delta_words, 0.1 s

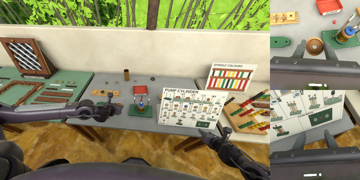R 452 612 190, 25 71 66, 94 0 -35, 50. L -116 548 351, 21 71 67, 95 0 -30, 48. Base. Camera 710, 0 74 67, 100 0 0

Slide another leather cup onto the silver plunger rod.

R right 0 L right 43 up 28 near 6 tipaway 0 close 8 B500500500
